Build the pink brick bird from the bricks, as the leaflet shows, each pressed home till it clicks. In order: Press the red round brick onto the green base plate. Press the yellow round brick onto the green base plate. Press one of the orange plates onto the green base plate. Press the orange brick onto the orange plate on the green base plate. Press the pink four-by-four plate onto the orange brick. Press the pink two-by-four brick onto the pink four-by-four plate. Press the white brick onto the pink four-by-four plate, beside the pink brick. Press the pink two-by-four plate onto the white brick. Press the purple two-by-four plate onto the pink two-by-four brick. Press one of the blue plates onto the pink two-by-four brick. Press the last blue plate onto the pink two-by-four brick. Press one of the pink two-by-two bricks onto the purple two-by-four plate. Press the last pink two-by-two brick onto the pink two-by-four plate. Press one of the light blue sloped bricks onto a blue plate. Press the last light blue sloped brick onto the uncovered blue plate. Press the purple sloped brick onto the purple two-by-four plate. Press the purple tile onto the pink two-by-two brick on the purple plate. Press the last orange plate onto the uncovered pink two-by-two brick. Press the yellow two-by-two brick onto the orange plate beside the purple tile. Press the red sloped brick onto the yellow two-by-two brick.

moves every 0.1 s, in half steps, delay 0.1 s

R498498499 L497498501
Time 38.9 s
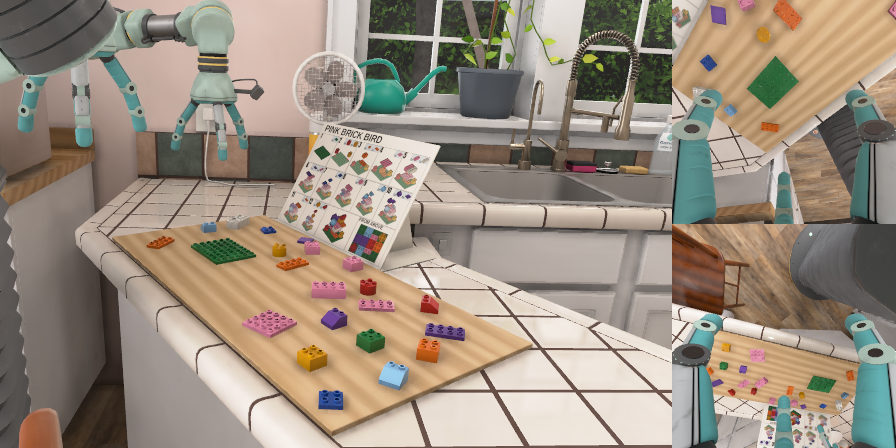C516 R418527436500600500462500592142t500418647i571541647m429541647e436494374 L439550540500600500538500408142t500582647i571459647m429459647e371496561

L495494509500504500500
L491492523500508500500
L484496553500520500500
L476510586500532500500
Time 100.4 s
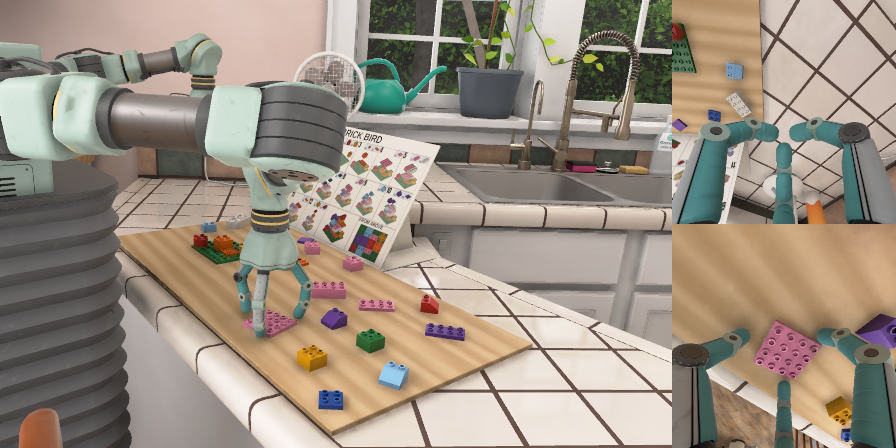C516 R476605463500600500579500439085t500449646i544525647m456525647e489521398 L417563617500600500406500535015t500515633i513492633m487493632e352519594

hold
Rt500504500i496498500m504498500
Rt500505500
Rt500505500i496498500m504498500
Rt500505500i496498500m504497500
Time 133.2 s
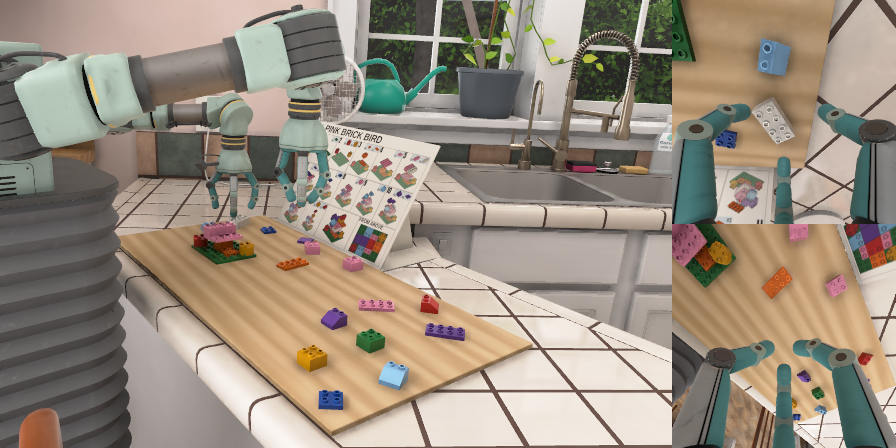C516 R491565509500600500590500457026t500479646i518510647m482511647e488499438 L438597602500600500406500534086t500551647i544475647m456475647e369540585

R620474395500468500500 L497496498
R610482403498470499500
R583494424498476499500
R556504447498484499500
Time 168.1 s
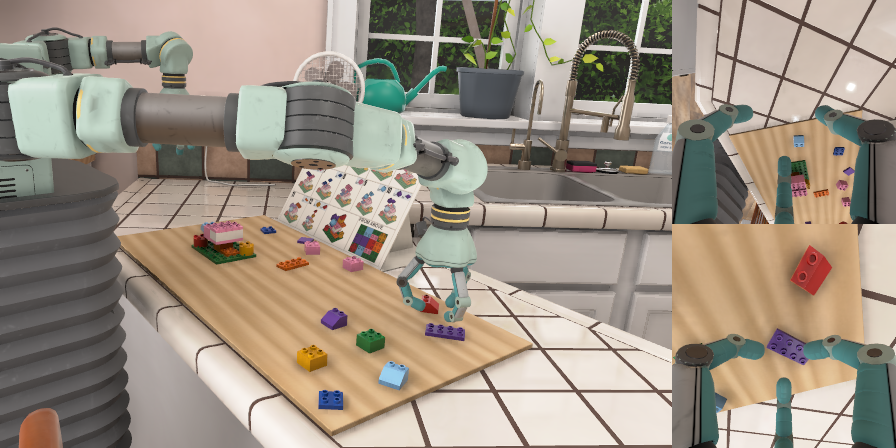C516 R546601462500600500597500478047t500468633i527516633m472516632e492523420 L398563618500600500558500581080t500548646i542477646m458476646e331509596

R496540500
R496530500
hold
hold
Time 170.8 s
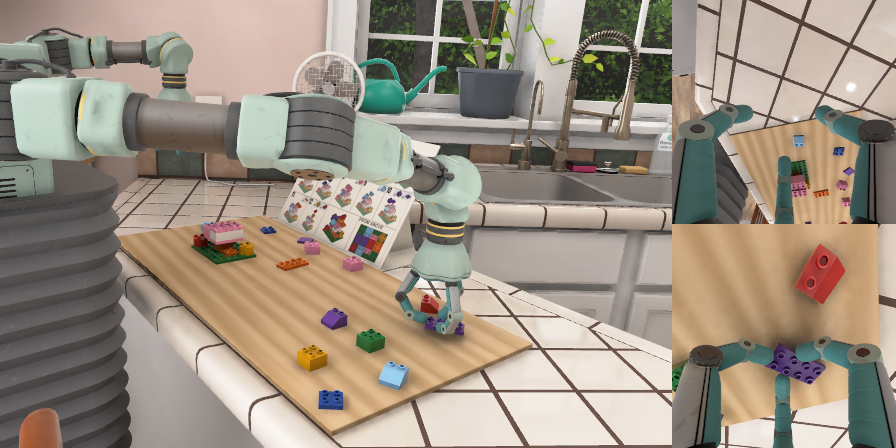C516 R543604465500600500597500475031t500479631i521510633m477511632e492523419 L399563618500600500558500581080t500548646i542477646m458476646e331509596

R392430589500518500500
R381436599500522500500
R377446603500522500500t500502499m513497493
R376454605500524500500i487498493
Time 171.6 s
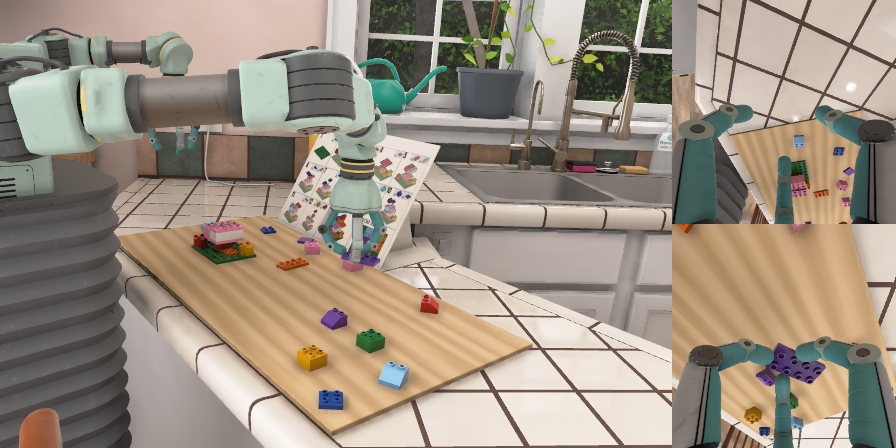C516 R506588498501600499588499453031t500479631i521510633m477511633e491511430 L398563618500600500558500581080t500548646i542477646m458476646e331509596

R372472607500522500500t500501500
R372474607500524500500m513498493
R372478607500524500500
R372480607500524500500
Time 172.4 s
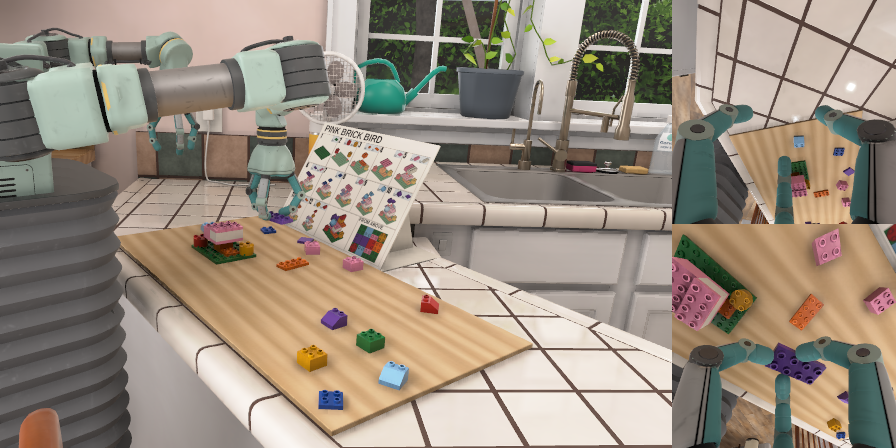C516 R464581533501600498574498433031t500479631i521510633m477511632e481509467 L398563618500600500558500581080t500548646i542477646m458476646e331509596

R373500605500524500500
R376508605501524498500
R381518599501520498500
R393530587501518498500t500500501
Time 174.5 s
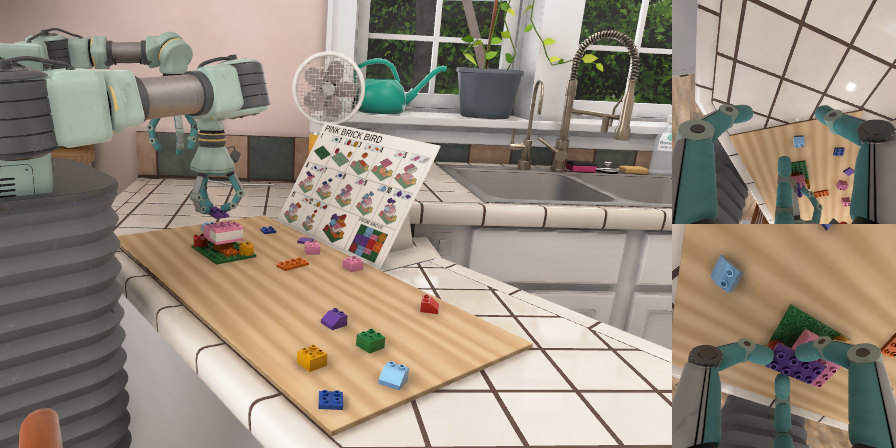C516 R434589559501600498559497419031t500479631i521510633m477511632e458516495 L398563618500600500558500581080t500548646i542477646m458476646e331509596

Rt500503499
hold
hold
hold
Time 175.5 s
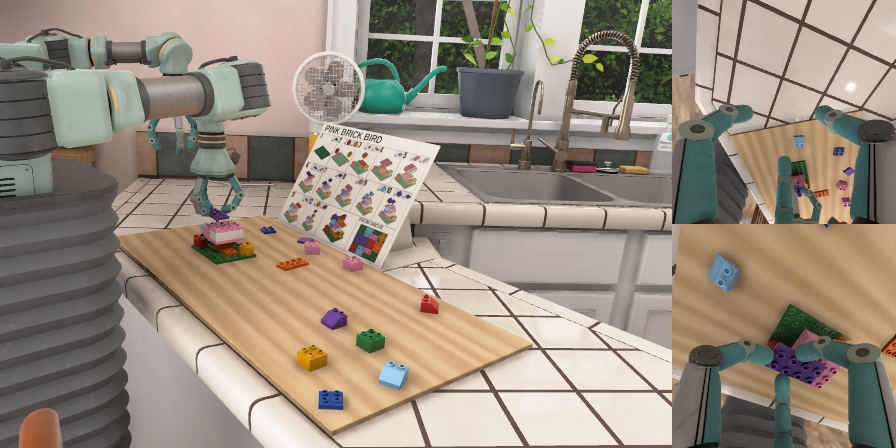C516 R434591559501600497559497420031t500479631i521510633m477511632e458517495 L398563618500600500558500581080t500548646i542477646m458476646e331509596

R500512496
R501508494503498499500
R500504496m512496494
R500504496i488496493
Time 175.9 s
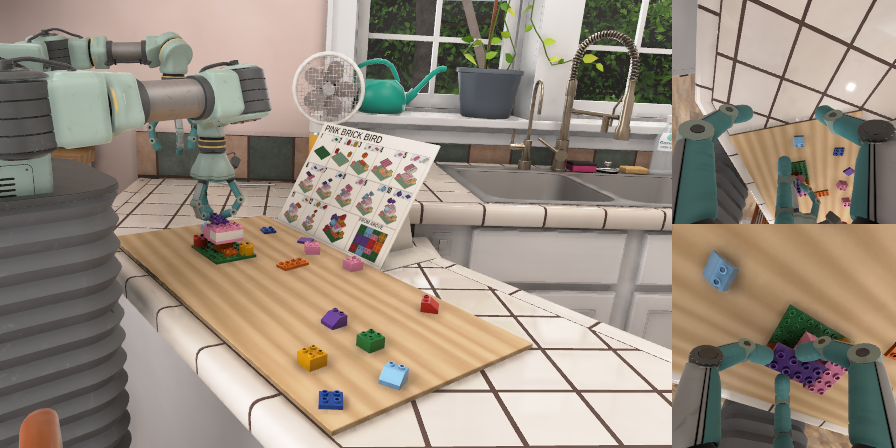C516 R434593559501600498560498420031t500479631i521510633m477511632e459519495 L398563618500600500558500581080t500548646i542477646m458476646e331509596

R500504496500500500500
hold
hold
hold
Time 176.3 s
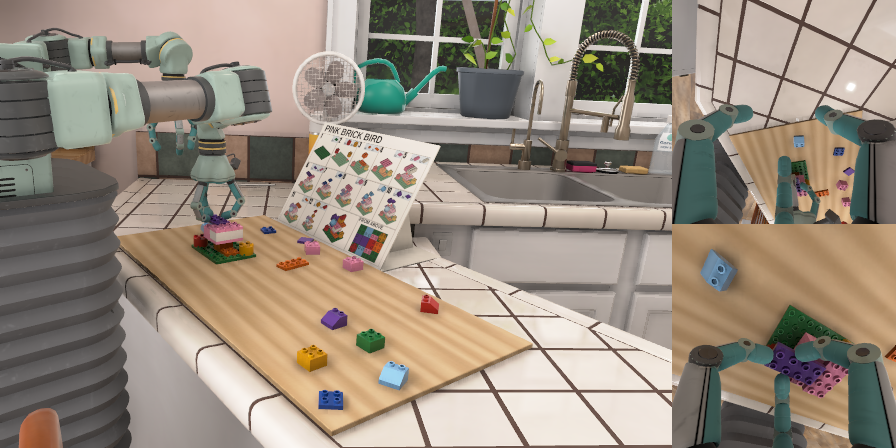C516 R434594559501600498560498420031t500478632i521509632m477511632e459519495 L398563618500600500558500581080t500548646i542477646m458476646e331509596

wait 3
Rt500502499i494498497m506498497
R499496497t500501500i499500500m501500500
Rt500498500i501501500m499501500
Rt500497500i503502500m497502500
R499494497t500495500i504502500m496502500
R499490497t500494500i504504500m496503500
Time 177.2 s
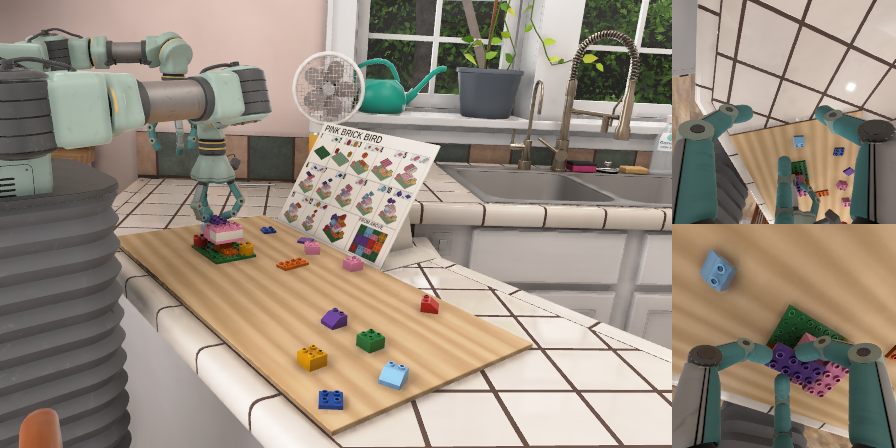C516 R434594559501600498560498420035t500476632i523510632m476512632e459519495 L398563618500600500558500581080t500548646i542477646m458476646e331509596

R499480497t500495500m498502500
R500472496i501503500m500502500
R500468496
R500470496
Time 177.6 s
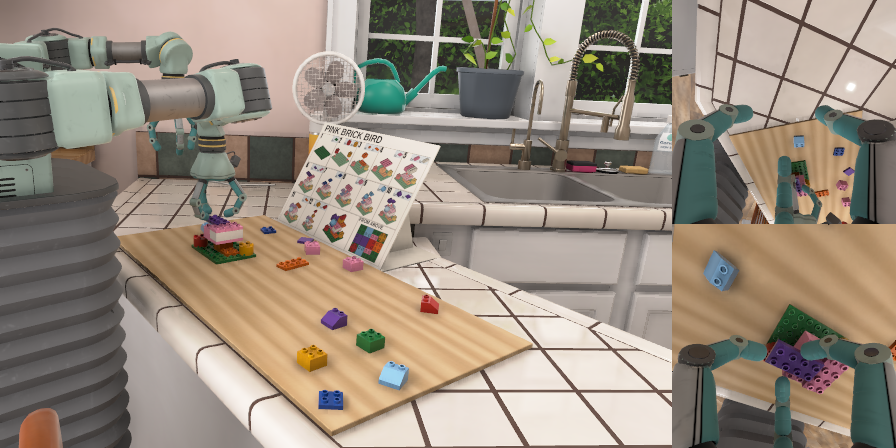C516 R434591559502600498560498420043t500471632i526514632m473514632e459517495 L398563618500600500559500581080t500548646i542477646m458476646e331509596

R498478496m500501500
hold
hold
hold
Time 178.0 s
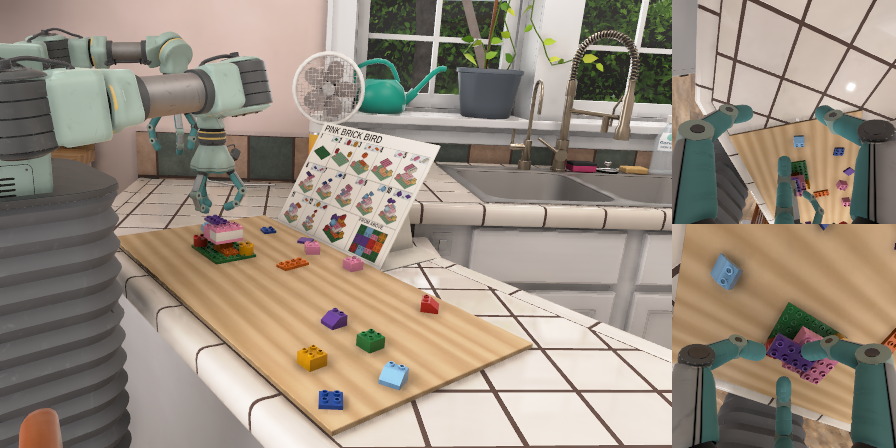C516 R434588559501600498560498420044t500470632i526514632m474515633e459515495 L398563618500600500558500581080t500548646i542477646m458476646e331509596

Ri500501500
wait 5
R501498494t500509500i493496500m507496500
R506498490t500513500i490494500m510494500
R511496481502500501500i490494500m510494500
R516496474t500499500i498499499m502499499
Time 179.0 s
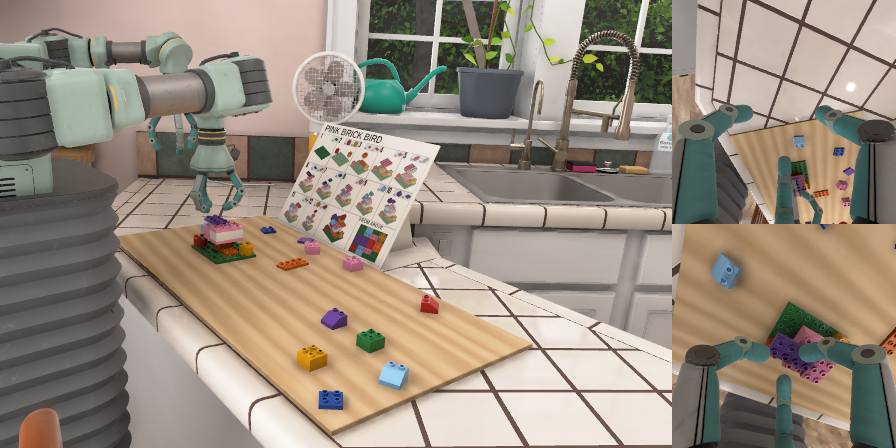C516 R435588558501600498560498420028t500480632i519511633m480511633e460515494 L398563618500600500558500581080t500548646i542477646m458476646e331509596

R519498469503502502500t500502497i493496495m507496495
R522502467t500501500i497498500m504498500
R519506469m503498501
R515510476t500502502
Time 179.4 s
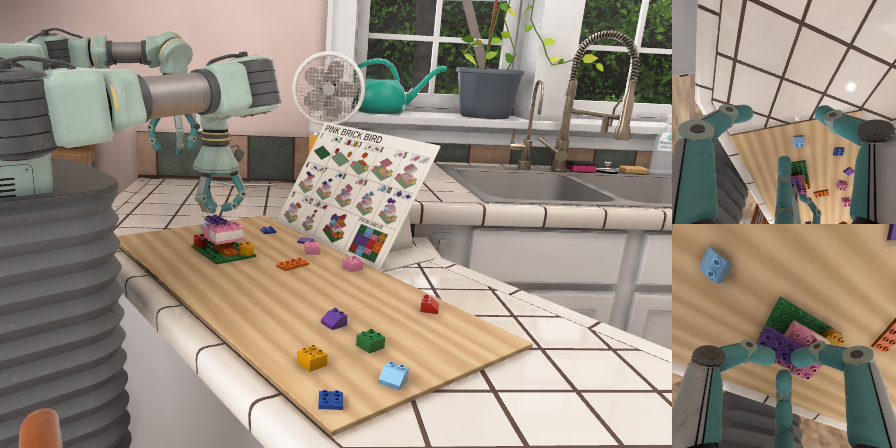C516 R438588554501600500559499419017t500482631i514508631m486508631e465515489 L398563618500600500558500581080t500548646i542477646m458476646e331509596

R508510484t500502499i496498498m504498498
R503508490502500501500t500507496i490494493m510494493
R501510494t500501499i498499499m502499499
R500514496t500503499i497498498m503498498
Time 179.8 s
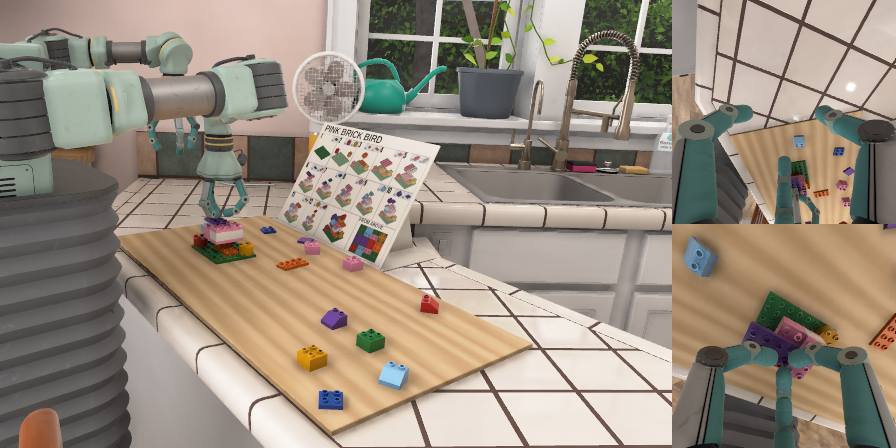C516 R439590552500600500559500419006t500487630i508505628m492505628e467516488 L398563618500600500558500581080t500548646i542477646m458476646e331509596

R501522498t500498503i506503504m495503504
R501526498
R499528497t500498502
R500530496i504502503m496502503 L499496497
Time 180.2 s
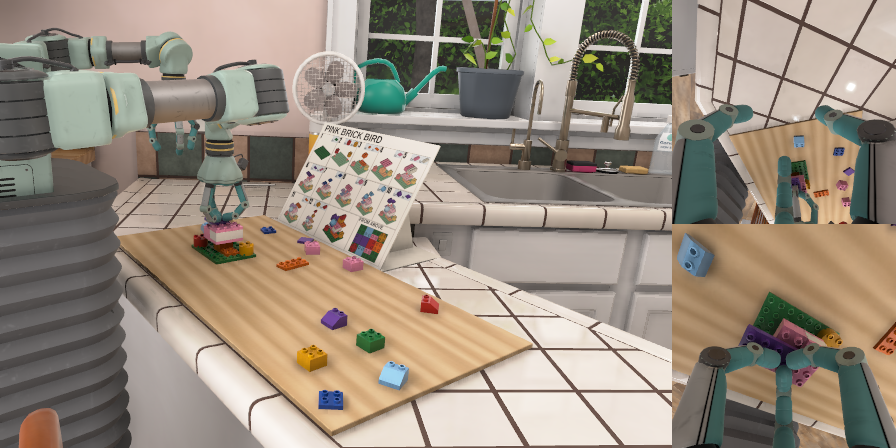C516 R439593552500600501559501419009t500487630i511506630m490506630e467519488 L398563618500600500558500581080t500548646i542477646m458476646e331509596

R500528496t500497503
R500524496497500501500t500496504i504502505m495503505
R500514496m494503505
R500502496t500495505i505503506m494503506
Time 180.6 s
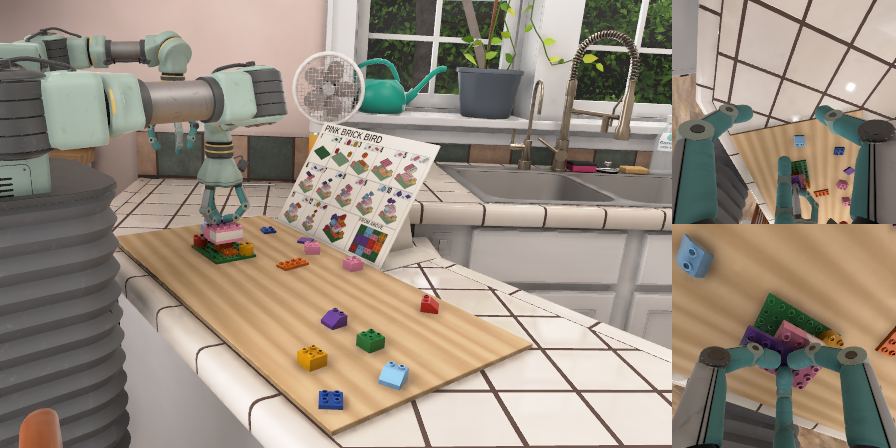C516 R439593552500600501559501419009t500487630i511507629m490506629e466519488 L398563618500600500558500581080t500548646i542477646m458476646e332509596

R500492496t500494505i506503506m493503506
R499484495t500494505i507503506m493504506
R497486493t500495504i506503505m494503505
R497488493t500497503
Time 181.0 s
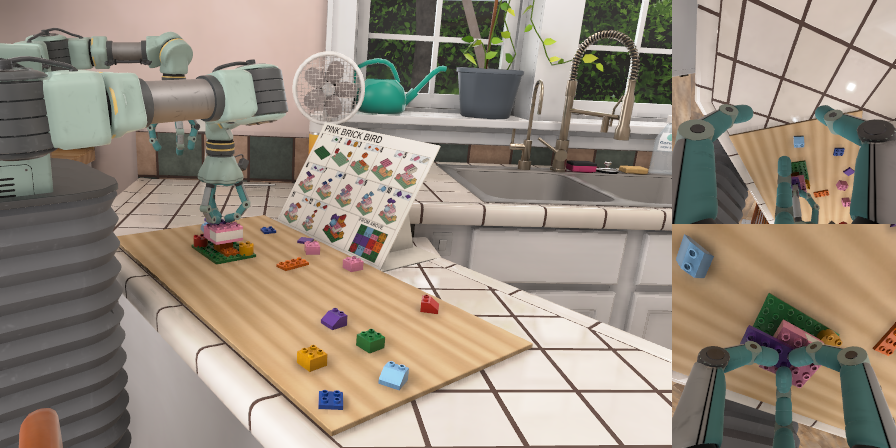C516 R440592552500600500559500419019t500483634i515508634m485509634e466517488 L398564618500600500559500581080t500548646i542477646m458476646e331509595

Rt500501500i501501501
R499494497t500503498i497499498m503499498
Rt500503497i496498497m504498497
Rt500502498i497498497m504498497
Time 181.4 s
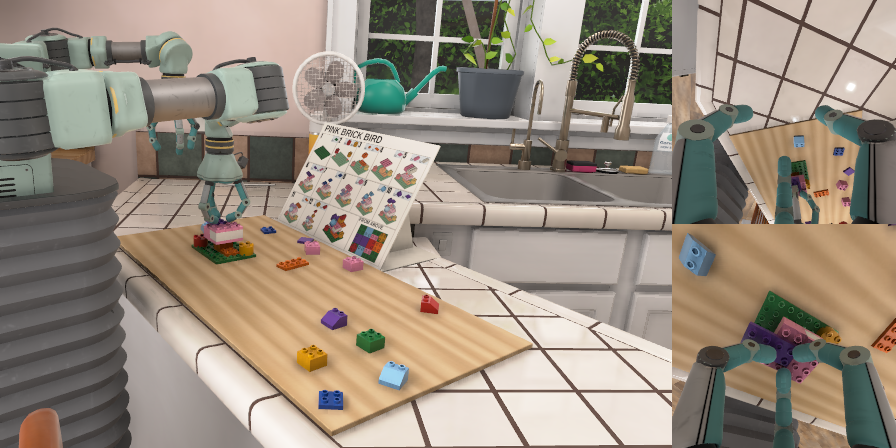C516 R439591551500600500559500419020t500483634i516509635m484509635e466517488 L398563618500600500558500581080t500548646i542477646m458476646e331509596

R501492494t500493499i505503498m495503498
R505482484500502500500t500484501i513508499m487508499
R519474458500506500500
R535474419500510500500i509505500
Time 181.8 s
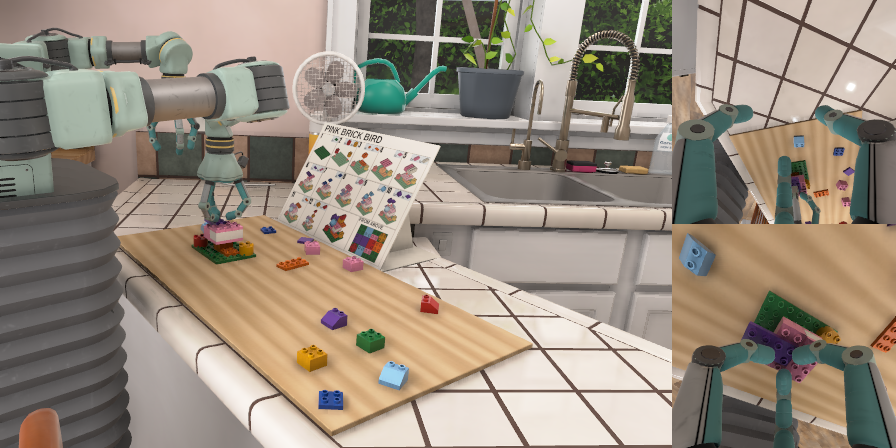C516 R440590551500600500559500419035t500473634i521513633m478513633e468516486 L398563618500600500558500581080t500548646i542477646m458476646e331509596

R553480382500514500500e576492401
R563486358500518500500
R566492348500520500500t500500499
R568496345500520500500
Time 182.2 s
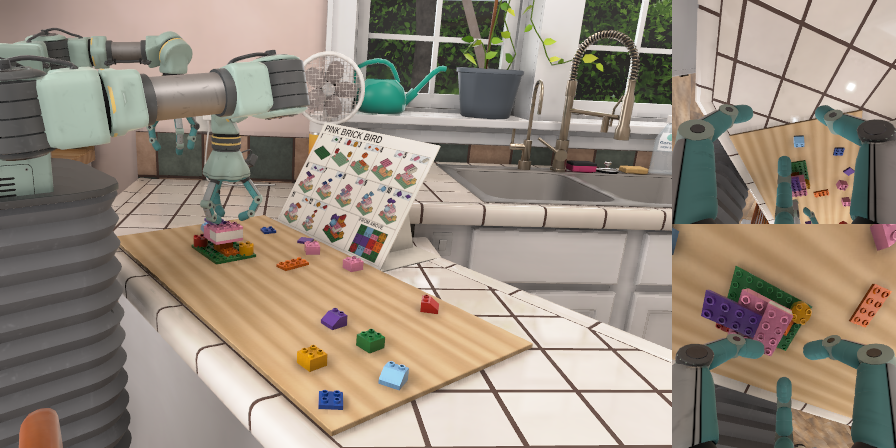C516 R448587533500600500552500415048t500468634i527516633m473516633e481514468 L398563618500600500558500581080t500548646i542477646m458476646e331508596

R568500345500520500500
R568502345500520500500t500500499
R568504345497520501500
R568504345497520501500
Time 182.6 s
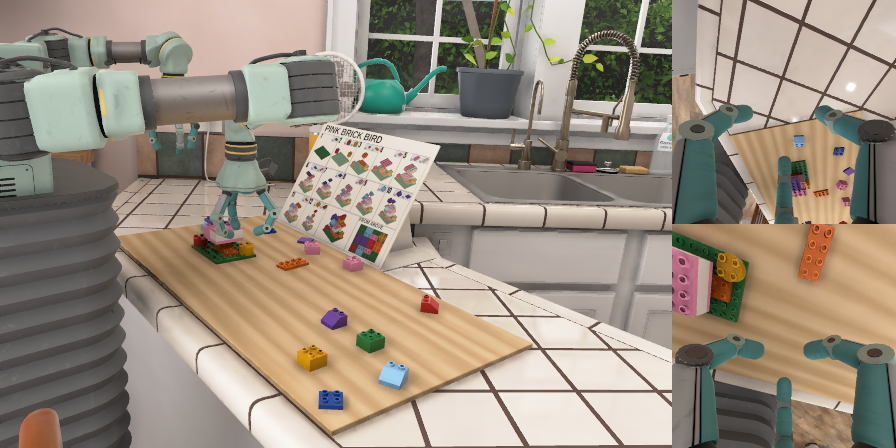C516 R459587508500600501542501409048t500468633i527516633m473516633e490514442 L398563618500600500558500581080t500548646i542477646m458476646e331509596

R568506345497520501500
R568506345500520500500
R567508347500520500500
R566508346500520500500
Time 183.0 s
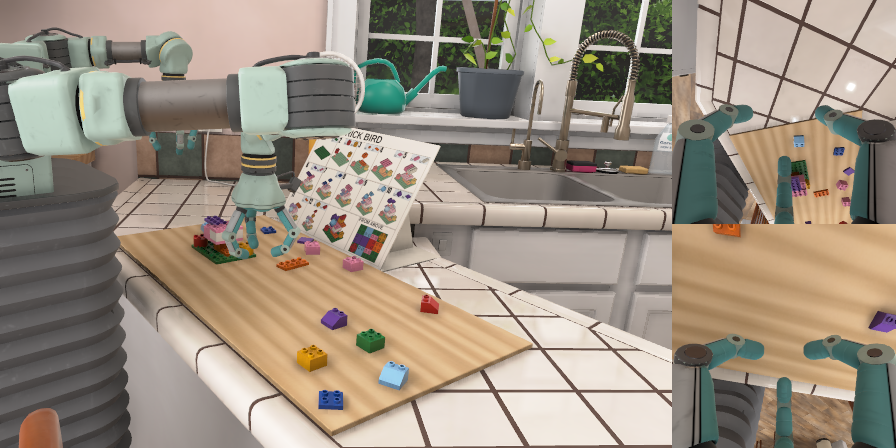C516 R471588484500600501532501405048t500468632i527516633m473516633e491515414 L398563618500600500558500581080t500548646i542477646m458476646e331509596

R567510347498520499500
R567512347498520499500
R567514347498520499500
R567514347498520499500
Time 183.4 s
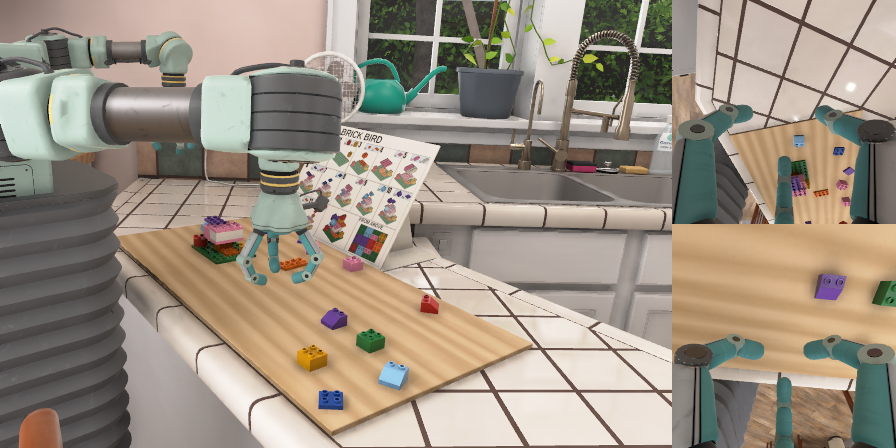C516 R482590459500600501521501402048t500468632i527516633m473516633e484518386 L398563618500600500558500581080t500548646i542477646m458476646e331509596

R567516347498520499500
R566518348500520500500
R563522354500520500500
R561524361498518499500
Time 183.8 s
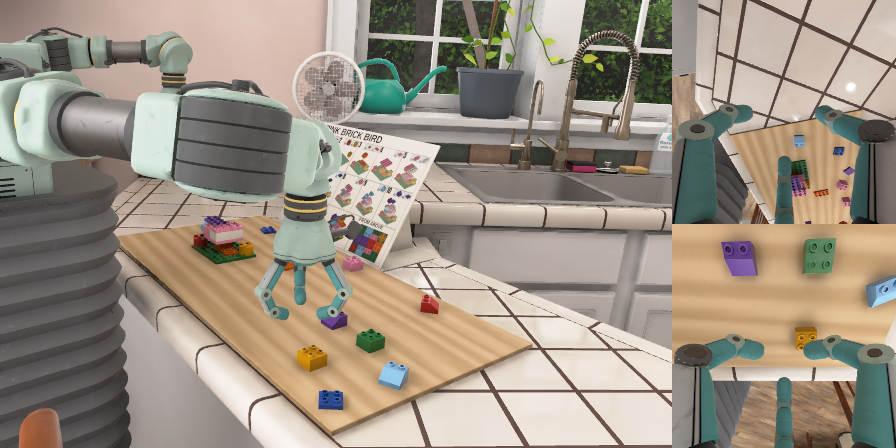C516 R493593434500600501510501400048t500468632i527516633m473516633e471523365 L398563618500600500558500581080t500548646i542477646m458476646e331509596

R549526385498516499500
R536524417
R520518451498506499500
R509510477
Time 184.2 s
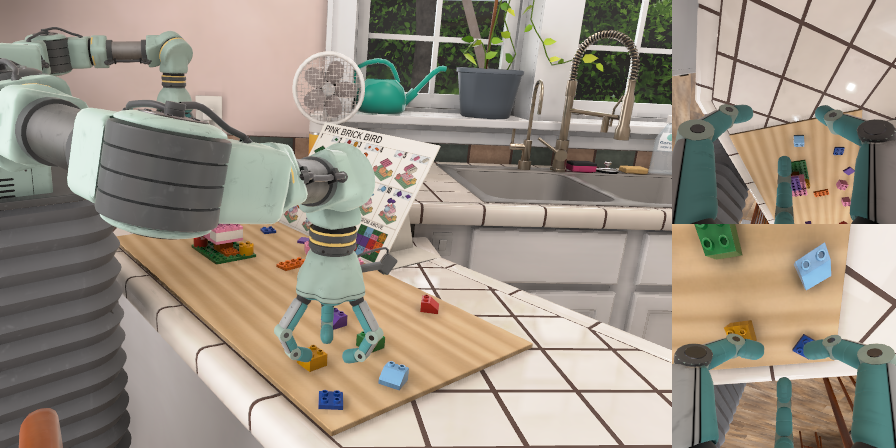C516 R501598416500600501501501400048t500468632i527516633m473516633e463525357 L398563618500600500558500581080t500548646i542477646m458476646e331509596

hold
hold
hold
hold
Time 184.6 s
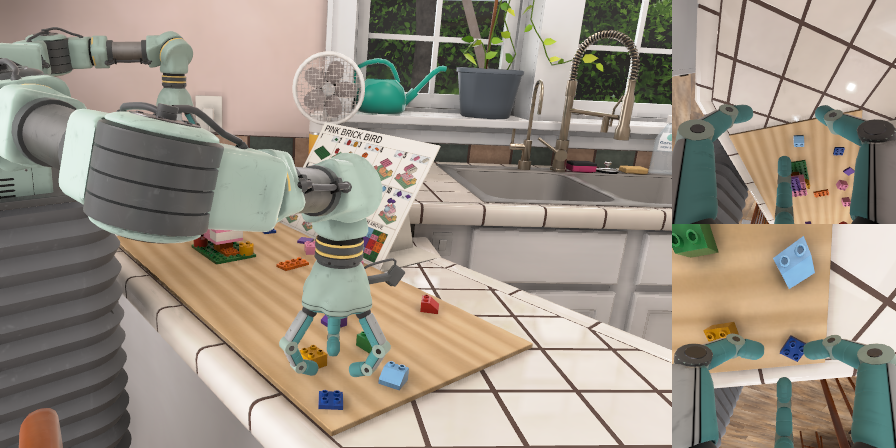C516 R502599415500600500501500400048t500468632i527516633m473516633e463525357 L398563618500600500559500581080t500548646i542477646m458476646e332509596

hold
R496496502
R495496504
hold
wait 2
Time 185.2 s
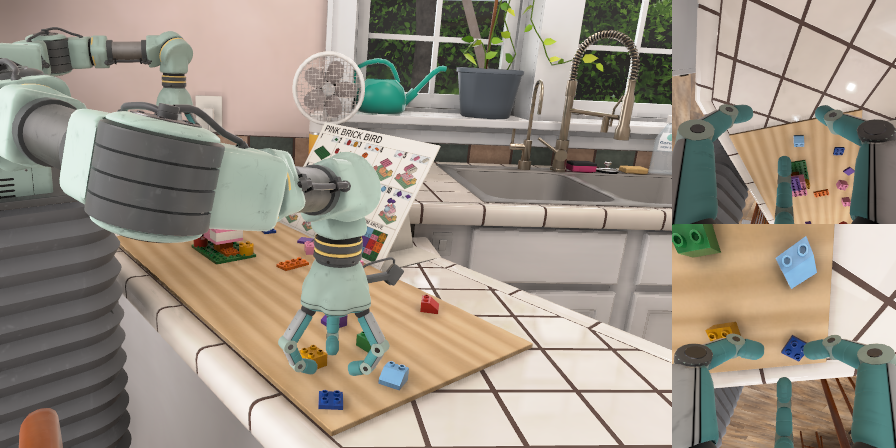C516 R502599415500600500501500400048t500468632i527516633m473516633e463525357 L398563618500600500558500581080t500548646i542477646m458476646e331509596

R497510501
R497524501502502501500
R496540500
R496546500
R497540501
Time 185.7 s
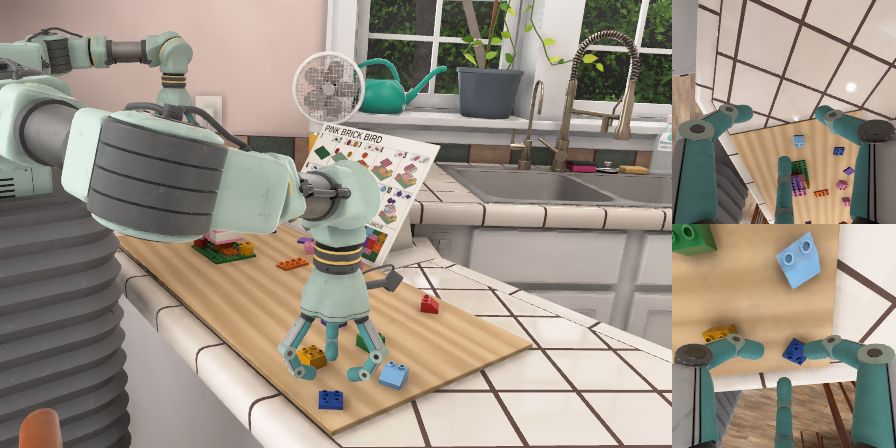C516 R502603415500600500500500400048t500468632i527516633m473516633e464525358 L398563618500600500558500581080t500548646i542477646m458476646e331509596

R497530501
hold
hold
hold
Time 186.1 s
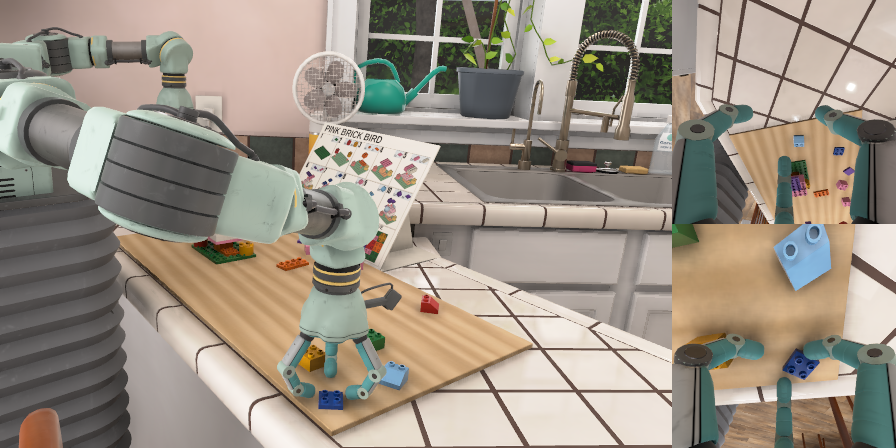C516 R502608416500600500500500400048t500468632i527516633m473516633e465526359 L398563618500600500558500581080t500548646i542477646m458476646e331509596

hold
Rt500504500i495497500m504498500
R498498499
Rm504497500
Rt500503500i495497500m504497500
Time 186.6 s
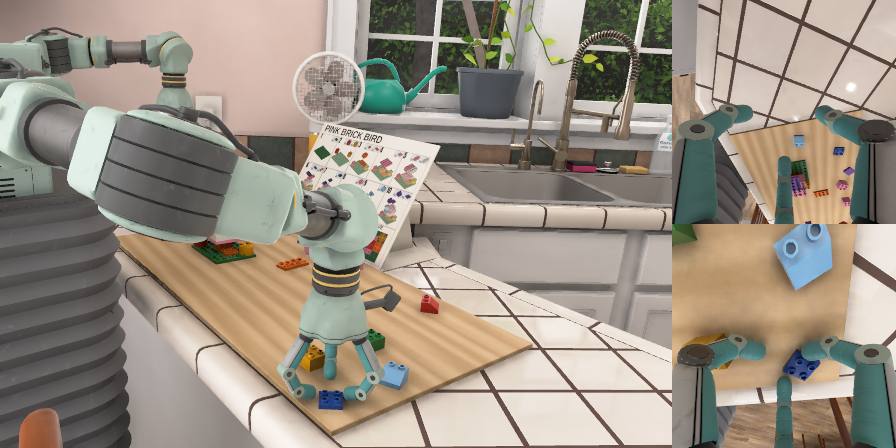C516 R502609415500600501500501400040t500471632i524514633m476514633e465526359 L398563618500600500558500581080t500548646i542477646m458476646e331509596

Rt500506500i495497500m504497500
Rm505497500
Ri500500499m501500499
Rt500503500
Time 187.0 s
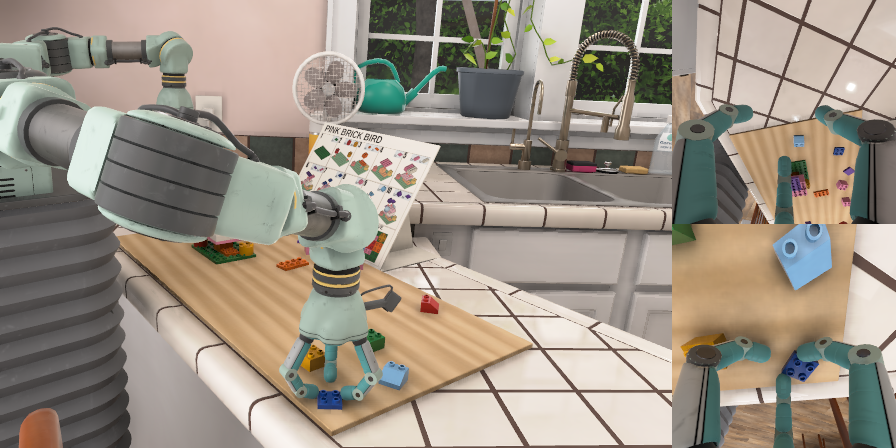C516 R502609415500600500500500400033t500477632i522512634m478512634e465526359 L398563618500600500558500581080t500548646i542477646m458476646e331509596

Rt500503500
Rt500503500
Rt500503500
Rt500503500
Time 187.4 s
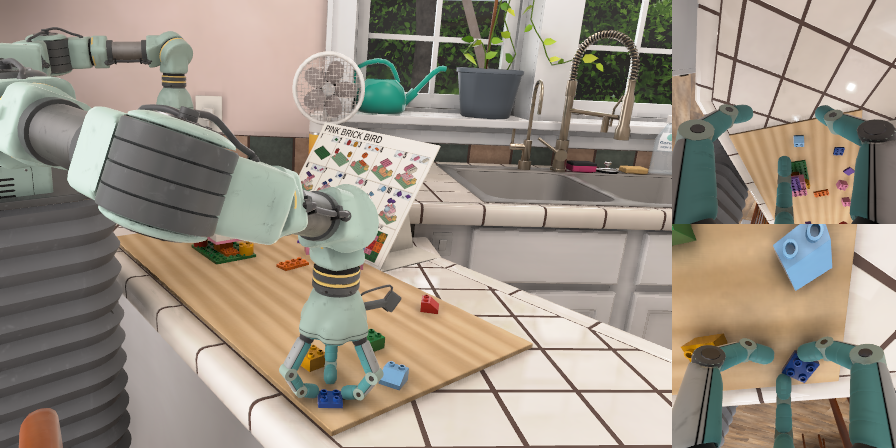C516 R502609415500600500500500400031t500480632i522512633m478513632e465526359 L398563618500600500558500581080t500548646i542477646m458476646e331509596

Rt500503500
Rt500503500
Rt500503500
hold
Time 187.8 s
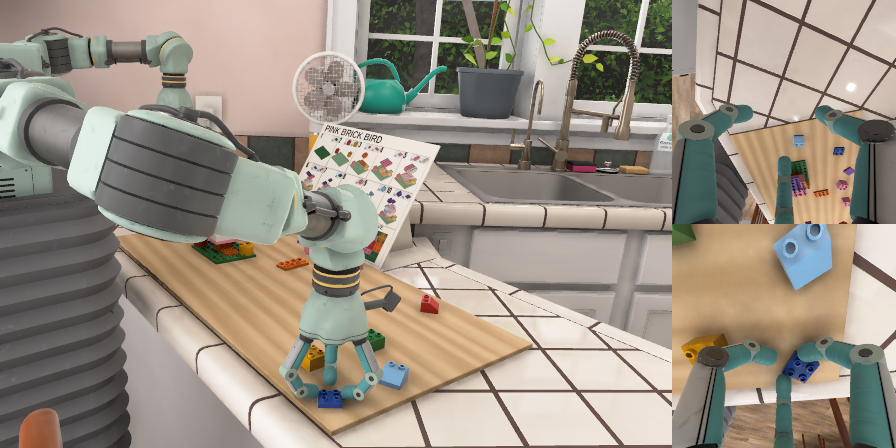C516 R502609415500600501500501400029t500484632i522512633m478513632e465526359 L398563618500600500558500581080t500548646i542477646m458476646e331509596

Rt500503500
hold
Rt500503500
Rt500503500
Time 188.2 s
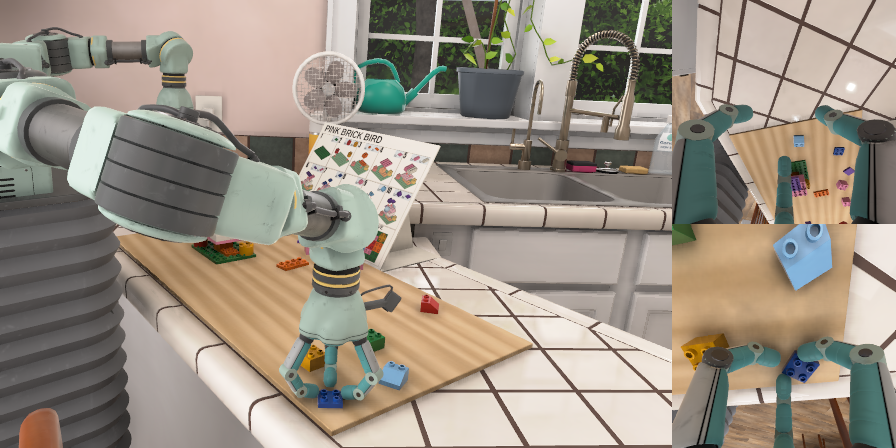C516 R502609415500600501500501400026t500488632i522512633m478513632e465526359 L398563618500600500558500581080t500548646i542477646m458476646e331509596

Rt500503500
Rt500503500
Rt500503500
Rt500504500
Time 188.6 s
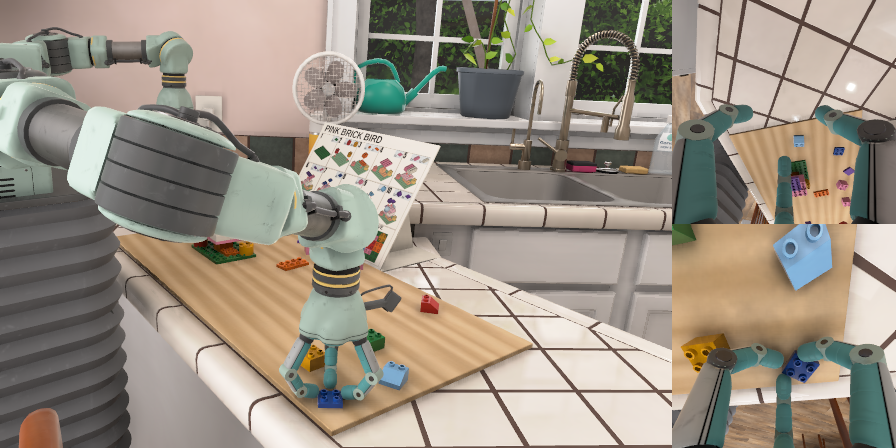C516 R502609415500600501500501400024t500491632i522512633m478513632e465526359 L398563618500600500558500581080t500548646i542477646m458476646e331509596

Rt500504500
Rt500499500i498500500m501500500
Rt500500498i495498498m505498498
Rt500503497i491496496m508496496
Rt500506496i489495494m511494494
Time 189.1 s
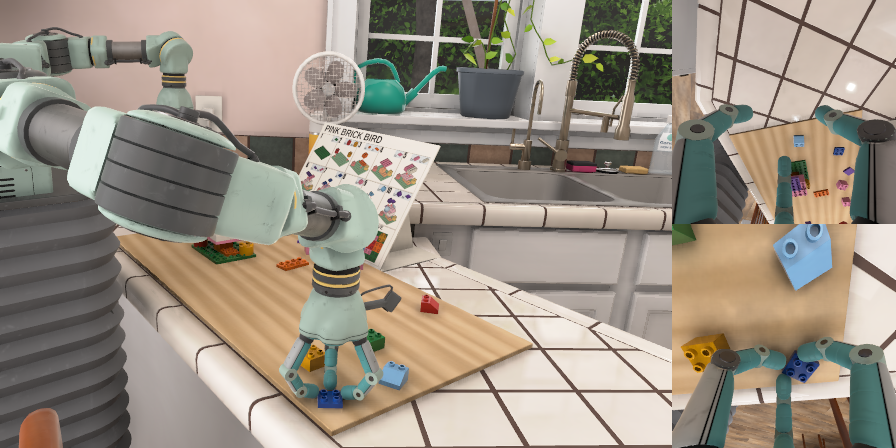C516 R502609415500600501500501400022t500493631i522511633m478512633e465526359 L398563618500600500558500581080t500548646i542477646m458476646e331509596

Rt500504497
hold
hold
hold
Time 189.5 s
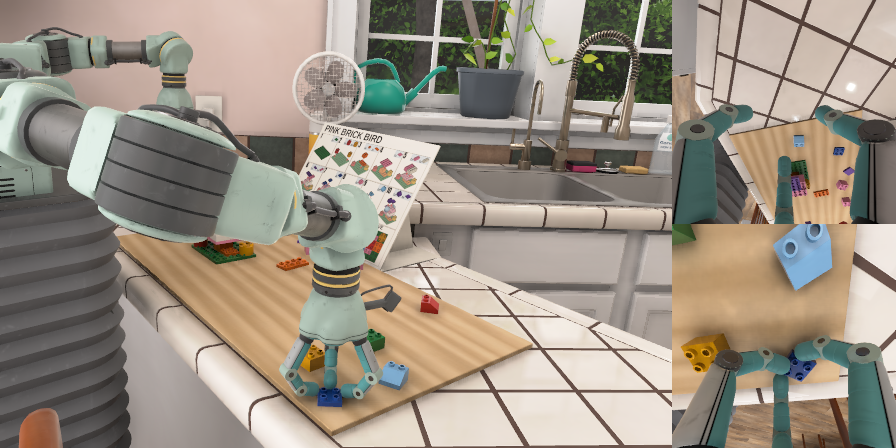C516 R502609415500600501500501400017t500498628i522509632m478508632e465526359 L398563618500600500558500581080t500548646i542477646m458476646e331509596

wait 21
Lt500500501m500499501
Lt500506502i505497502m496497502
Lt500515503i515491503m486491503
Lt500525501i522486501m480488501
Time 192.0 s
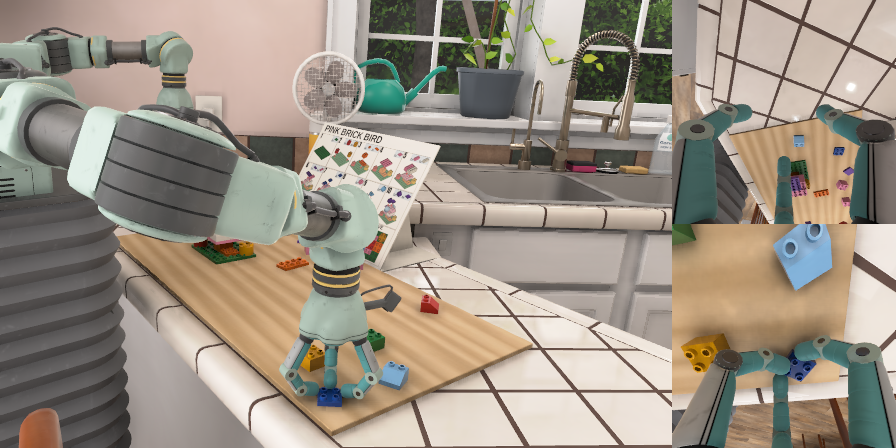C516 R502609415500600501500501400017t500498628i522509632m478508632e465526359 L398563618500600500558500581093t500554648i547473648m453473648e331509596

Lt500525499i523486498m476486498
Lt500518498
Lt500510498i509495498
hold
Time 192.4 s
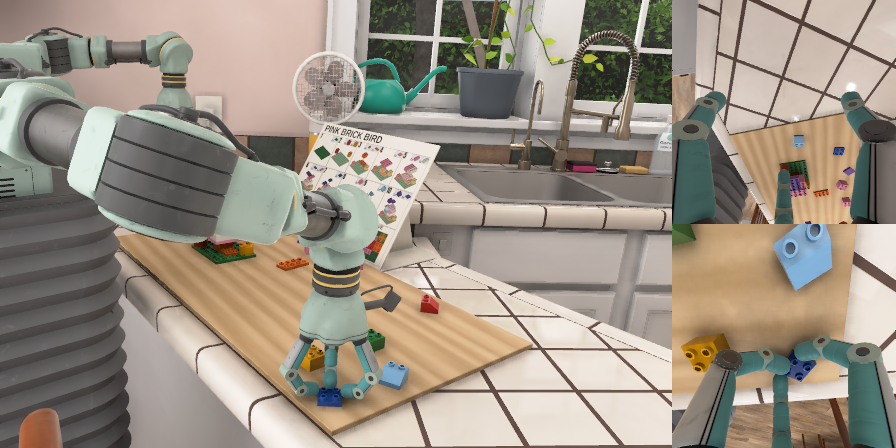C516 R502609415500600501500501400017t500498628i522509632m478508632e465526359 L398563618500600500558500581142t500580647i570460647m430460647e331509596

hold
hold
R494476506498498499500 Lt500489500i493504500m507504500
R489452514498492499500 Lt500487500i489506500m511506500
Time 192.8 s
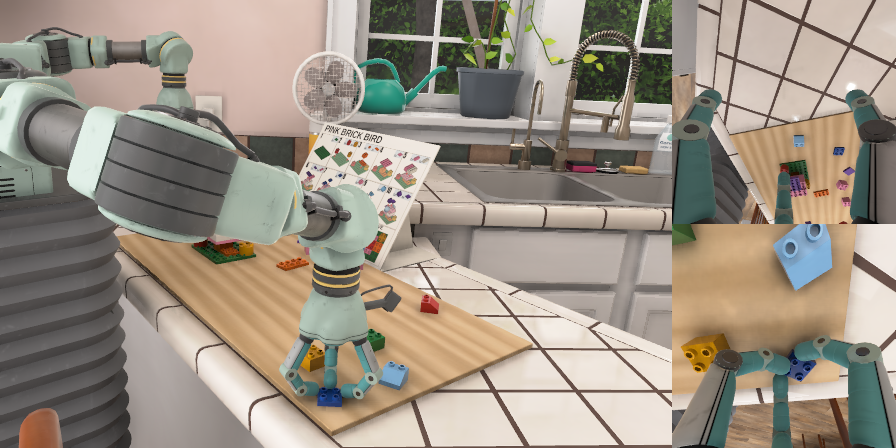C516 R501608415500600500500500400017t500498628i522509632m478508632e465526359 L398563618500600500558500581142t500580647i570460647m431460647e331509596

R474426543500480500500 Lt500489500i490506500m510506500
R460412569500466500500 Lt500493500i490506500m510506500
R444414597500452500500 Lt500494500i490506500m510506500
R435422610500446500500e554472561 Li490506500m510506500e505500499
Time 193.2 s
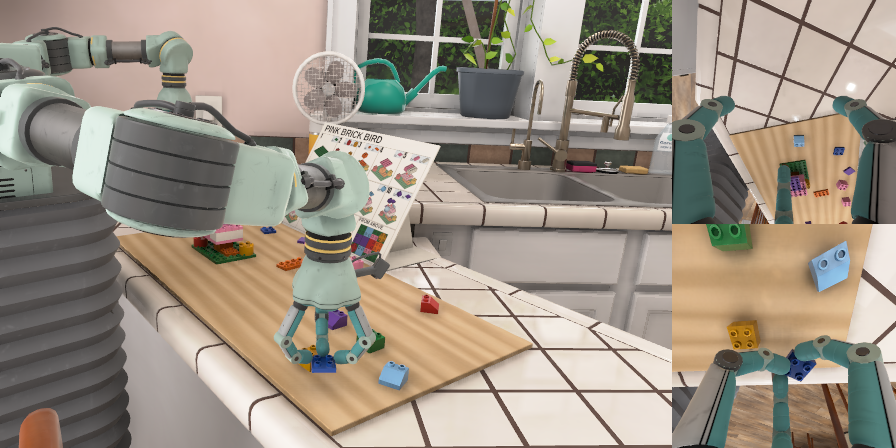C516 R497596425500600500515500401017t500498628i522509632m478508632e467524361 L398563618500600500558500581114t500566647i556468647m445468647e331509596

R431434617500442500500 Lt500495500i490506500m510506500
R430442619500442500500 Lt500494500i490506500m510506500
R427450620500440500500 Lt500492500i490506500m510506500
R426456621502440501500 Lt500491499i490506498m510506497
